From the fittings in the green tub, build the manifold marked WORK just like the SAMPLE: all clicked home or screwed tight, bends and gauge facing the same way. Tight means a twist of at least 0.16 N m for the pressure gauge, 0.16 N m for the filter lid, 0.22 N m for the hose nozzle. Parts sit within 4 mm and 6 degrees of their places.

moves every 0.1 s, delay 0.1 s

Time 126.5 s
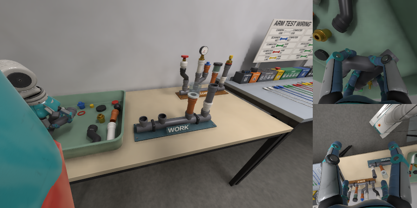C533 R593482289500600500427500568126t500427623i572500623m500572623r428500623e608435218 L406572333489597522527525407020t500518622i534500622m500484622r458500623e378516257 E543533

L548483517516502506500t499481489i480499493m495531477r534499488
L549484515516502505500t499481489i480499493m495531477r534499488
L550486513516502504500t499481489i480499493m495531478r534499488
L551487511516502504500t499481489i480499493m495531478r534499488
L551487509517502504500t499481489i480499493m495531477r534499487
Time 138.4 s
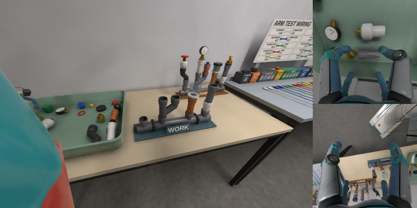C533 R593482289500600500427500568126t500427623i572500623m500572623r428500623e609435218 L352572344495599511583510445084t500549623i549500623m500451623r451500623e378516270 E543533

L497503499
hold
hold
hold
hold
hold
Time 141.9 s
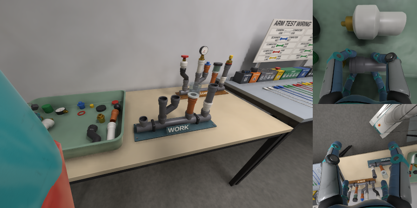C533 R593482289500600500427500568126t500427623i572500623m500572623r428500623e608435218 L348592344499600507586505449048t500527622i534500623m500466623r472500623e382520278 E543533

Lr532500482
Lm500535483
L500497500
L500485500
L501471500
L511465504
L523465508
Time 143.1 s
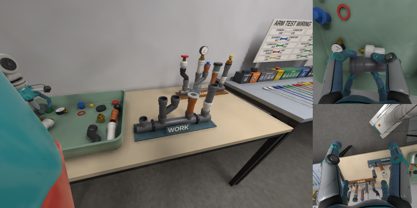C533 R593482289500600500427500568126t500427623i572500623m500572623r428500623e608435218 L370571351495599512586510450047t500527622i533500622m500467622r473500622e381520273 E543533

L551485506513496508500
L551486504515497508500
L552486503515498508500
L552487502515499508500
L552488501515500508500e517515497
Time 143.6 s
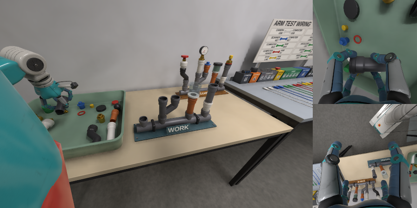C533 R593482289500600500427500568126t500427623i572500623m500572623r428500623e608435218 L397563354479591535586534461047t500527622i533500622m500467622r473500622e389529268 E543533

L553489499515502508500
L552490497514503508500
L551491496514504507500
L551492496515505507500
L552492494515507506500e520511497
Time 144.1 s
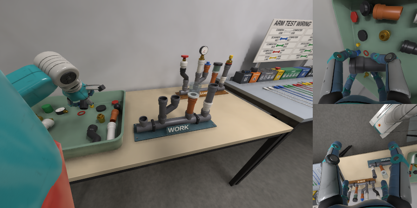C533 R593482289500600500427500568126t500427623i572500623m500572623r428500623e608435218 L428558354469573561576558470047t500527622i533500622m500467622r473500622e402539266 E543533

L551493493515508505500e517509497
L550494492515510504500e516508495
L549495491515510503500e515507494
L547495490515511502500e512505494
L544496490514512501500e508503494
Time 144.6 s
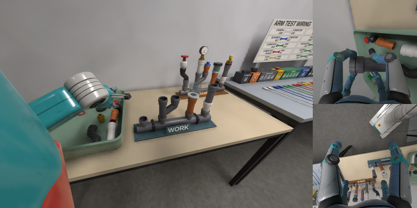C533 R593482289500600500427500568126t500427623i572500623m500572623r428500623e608435218 L456555350477550583567570476047t500527622i533500622m500467622r473500622e411543263 E543533

L541498490514513500500e505502495
L539499489514513499500e502501497
L535499489513513498500e499500498
L532499490512513496500e497499500
L529501490512513495500e495498502
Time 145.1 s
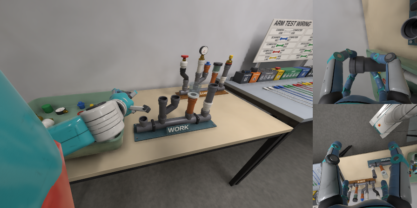C533 R593482289500600500427500568126t500427623i572500623m500572623r428500623e608435218 L477554345500528596563574479047t500527622i533500622m500467622r473500622e412544262 E543533

L525502491512513495500e494497504
L521503492512513494500e492496506
L517505493511513494500
L511506495510512494500i466499484m501535484r532499483
L506506497508509495500
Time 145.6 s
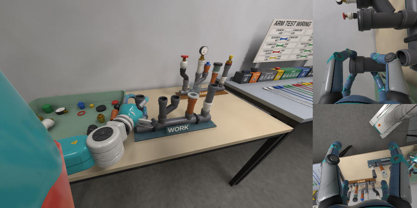C533 R593482289500600500427500568126t500427623i572500623m500572623r428500623e608435218 L488556342522507597566572479047t500527622i533500622m500467622r473500622e409542264 E543533

L502504498504505497500
L501501500502502498500
L500499500501501499500
hold
Li466499484m501535484r532499483
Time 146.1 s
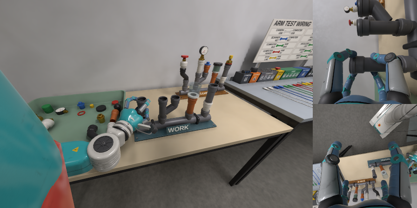C533 R593482289500600500427500568126t500427623i572500623m500572623r428500623e608435218 L489558341529500596568571479046t500527622i533500622m500467622r473500622e407541267 E543533

Li466499484m501535484r532499483
L499499500i466499484m501535484r532499483
L499501501i466499483m501535483r532499482
L499503501i466499483m501535483r532499482
L500503501i466499484m501535484r532499483
L500503501i466499484m501535484r532499483
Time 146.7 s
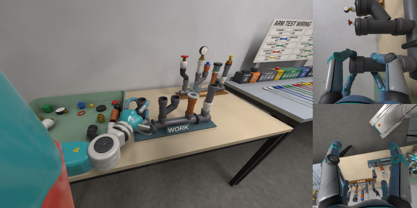C533 R593482289500600500427500568126t500427623i572500623m500572623r428500623e608435218 L489559341529500596568571479046t500527622i533500622m500467622r473500622e407541267 E543533

L499504502i466499484m501535484r532499483
L499504502i466499484m502535484r532499483
L499503501i466499484m502535484r532499483
L500503500i466499484m502535484r532499483
L500504499i466499484m502535484r532499483
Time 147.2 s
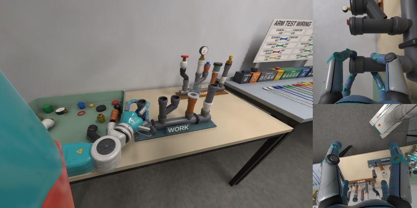C533 R593482289500600500427500568126t500427623i572500623m500572623r428500623e608435218 L489562342529500596568571479046t500527622i533500622m500467622r473500622e407542268 E543533

L500504499i466499484m502535484r532499483
L499503499i466499484m502535484r532499483
L499503500i466499484m502535484r532499483
L500503500i466499484m502535484r532499483
L500503499i466499484m502535484r532499483
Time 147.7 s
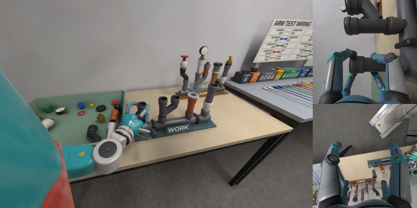C533 R593482289500600500427500568126t500427623i572500623m500572623r428500623e608435218 L489565342529500596568571479046t500527622i533500622m500467622r473500622e408542269 E543533

L500504499i466499484m502535484r532499483
L500504500i466499484m502535484r532499483
L500503500i466499484m502535484r532499483
L499503500500500501500i466499484m502535484r532499483
L499504499i466499484m502535484r532499483
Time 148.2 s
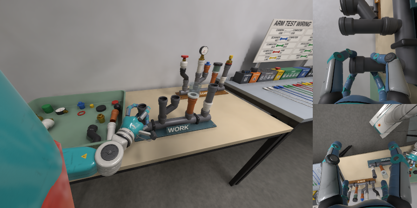C533 R593482289500600500427500568126t500427623i572500623m500572623r428500623e608435218 L489568342529500596568571479046t500527622i533500622m500467622r473500622e409542269 E543533

L499503499i466499484m502535484r532499483
L499501499i466498484m502535484r532499483
Li466498484m502535484r532499483
Li466498483m502535483r532499482
Li466498483m502535483r532498482
Lt500482492i473499489m502527489r525499488
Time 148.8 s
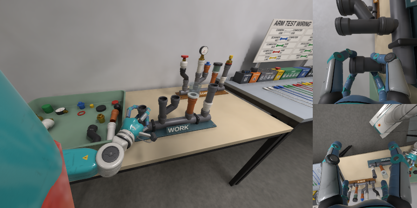C533 R593482289500600500427500568126t500427623i572500623m500572623r428500623e608435218 L489569342529500596567571479047t500527622i533500622m500467622r473500622e409543269 E543533

Lt500494498i490500498m501510498r509500497
Lt500501500i501500500m500499500r499500500
Lt500502500i502500500m500498500r498500500
Lt500503500i502500500m500498500r498500500
Lt500503500i503500500m500497500r497500500
Lt500512500i510500500m500490500r487500500
Lt500512500i511500500
Lt500508500i505500500m500495500r491500500
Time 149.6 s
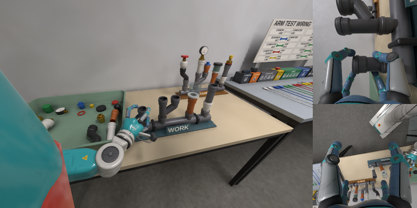C533 R593482289500600500427500568126t500427623i572500623m500572623r428500623e608435218 L489569342529500596567571479060t500534623i539500623m500461623r467500623e409543269 E543533

Li499500500m500501500r497500500
L500498500m500503500
L500494500i497500500
L500491499
L500493499
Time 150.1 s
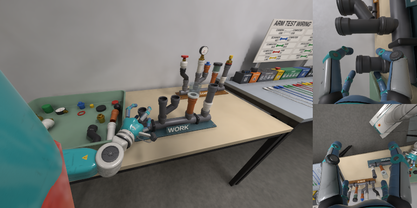C533 R593482289500600500427500568126t500427623i572500623m500572623r428500623e608435218 L489568342529500596567571479071t500542623i543500623m500458623r459500623e409543269 E543533

hold
hold
hold
L500498499t500492500i492500500m500508500r508500500
L500497499500500499500t500488500i488500500m500512500r512500500
L500498500t500488500i488500500m500512500r512500500
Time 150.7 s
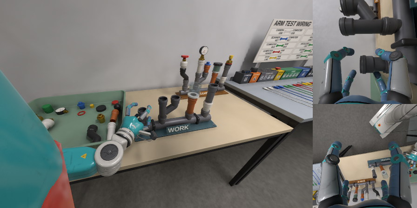C533 R593482289500600500427500568126t500427623i572500623m500572623r428500623e608435218 L489567342529500596567571479063t500538623i538500623m500462623r462500623e409542269 E543533

Lt500489500i489500500m500512500r511500500
L500500500t500490497i485500496m500515496r515500496
L500502499t500478489i469500484m500531484r532500483
L500503499t500468480i460500470m500539470r544500468
L500502500t500471482i466500476m500533476r542500470
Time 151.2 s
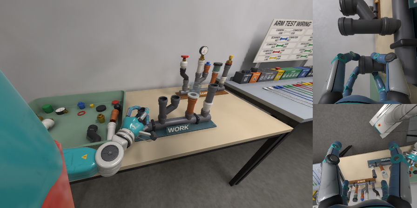C533 R593482289500600500427500568126t500427623i572500623m500572623r428500623e608435218 L489568342529500596568571479036t500527622i523500621m500477621r472500623e409543269 E543533

L499503499t500471483i468500478m500533477r541500472
Lt500472484i467500478r540500473
L499500498t500471482i466500476m499535475r542500470
L499498498
L499497498
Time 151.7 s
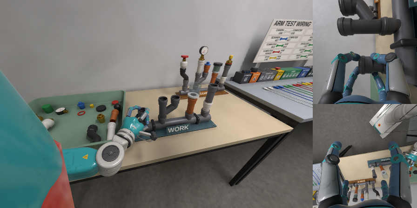C533 R593482289500600500427500568126t500427623i572500623m500572623r428500623e608435218 L489568342529500596567571480036t500527622i523500621m500478621r472500622e409543269 E543533

Lt500470482i465501475m499535474r542501469
Lt500469481i464501474m499536473r543501467
hold
Li464501474m499536473r543501468
Li464501474m498536473r543501468
Lt500476487i471501482m499529482r535501479
Lt500491497i489500496m499511496r514500496
Lt500501500i501500500m500499500r499500500
Lt500502500i502500500m500498500r499500500
L499497498t500502500i503500500m500496500r498500500
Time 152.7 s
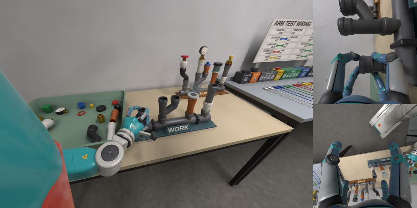C533 R593482289500600500427500568126t500427623i572500623m500572623r428500623e608435218 L489568342529500596567571479039t500529622i524500621m500477621r470500623e409543269 E543533

L499497498t500502500i503500500m500496500r498500500
L499498496
L496498486r499500499
L490496476
L479487478t500499499i502500500m500498500
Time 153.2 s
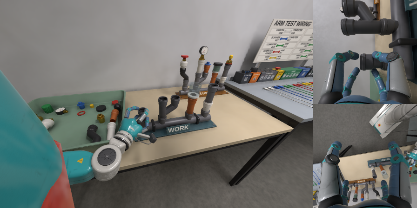C533 R593482289500600500427500568126t500427623i572500623m500572623r428500623e608435218 L488567338529500596568571479046t500532622i527500621m500473622r467500623e408542267 E543533

L470477487500499500500t500501500i504500501m500496501r499500500
L463472499498495498500t500502501i505500501m500495501r499500501
L460470507496490496500i505500501
L458471512495488495500m500497501e480484489
L456474513495487494500t500501500i502500501e482484491
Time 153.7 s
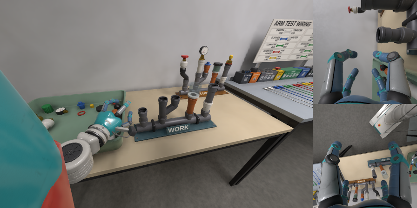C533 R593482289500600500427500568126t500427623i572500623m500572623r428500623e608435218 L467554336518504598573566484053t500533623i533500622m500468623r466500623e393532258 E543533

L455477515495486493500e484484492
L455478516495486492500m500499500e486485492
L454481516494486492500e486485494
L453484516494486492500e486485495
L452486517494486491500e487485497
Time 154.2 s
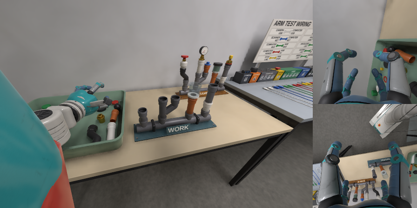C533 R593482289500600500427500568126t500427623i572500623m500572623r428500623e608435218 L442544345494514599584554497055t500534623i534500623m500466623r466500623e384523255 E543533

L452487517494486490500e487485499
L453489517494486490500e487485502
L453492518493486489500e493491497
L453494518493487489500e503501489
L454495517493487489500e504504492
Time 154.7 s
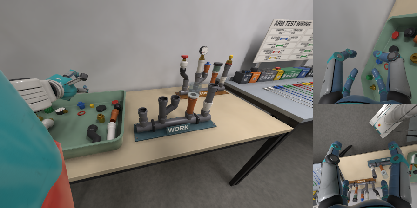C533 R593482289500600500427500568126t500427623i572500623m500572623r428500623e608435218 L416540354474529592592537514055t500534623i534500623m500466623r466500623e380517253 E543533

L455497516493487489500e503503500
L456499517493487489500e501502506
L456500517493487488500e496497512
L457501516493487488500e491491517
L458502516492488488500e495497517
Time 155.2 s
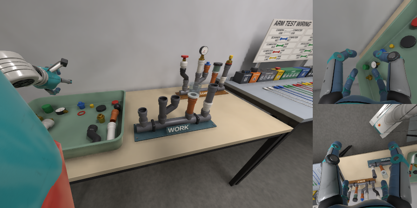C533 R593482289500600500427500568126t500427623i572500623m500572623r428500623e608435218 L393540362463546581593521531055t500534623i534500623m500466623r466500623e380517255 E543533

L459503516492488488500e500503517
L461505515492488488500e498500519
L462506514492488489500e495494522
L462506514492489489500e494491524
L463506514492489488500e495491525
